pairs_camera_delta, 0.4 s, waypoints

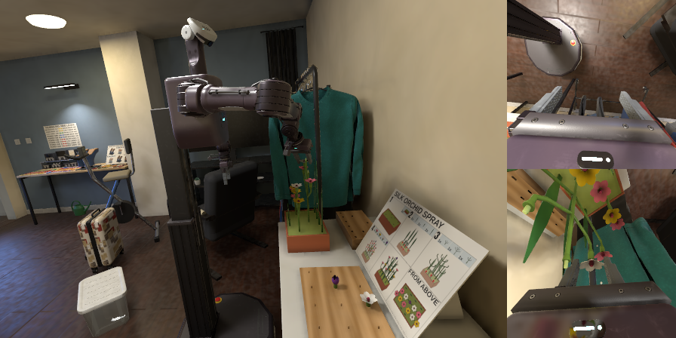R 236 -39 1141, 41 64 65, -82 -5 57, 45. L -160 66 1504, 10 97 23, 4 -24 97, 110. Base. Camera 614, -10 -97 -24

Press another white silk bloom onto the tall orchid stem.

R: position x=+0 y=+3 z=+1 rotation rx=-0.5 ry=+0.0 rz=+0.2 grip=-10 | L: position x=+0 y=+0 z=+0 rotation rx=+0.0 ry=+0.0 rz=-0.1 | base forward=+0 left=+0 turn_left=+0.0
